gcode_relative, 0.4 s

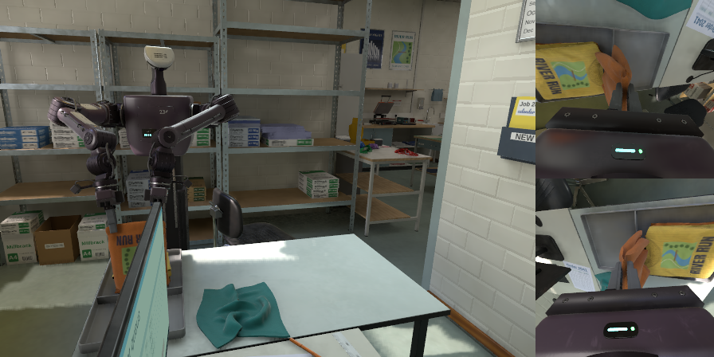R 661 -42 246, 28 18 -94, -94 -14 -30, 8. L 643 83 247, 32 -9 -94, 94 14 30, 8. Base. Camera 1697 324 662, -96 11 -24, 11 99 2

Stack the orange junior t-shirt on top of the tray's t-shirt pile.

T1 G91 G1 X-46.4 Y-8.7 Z-2.3 A1.0 B-6.2 C0.0 S6.5
T2 G91 G1 X-45.8 Y-8.5 Z-2.5 A1.2 B-6.4 C0.0 S6.5
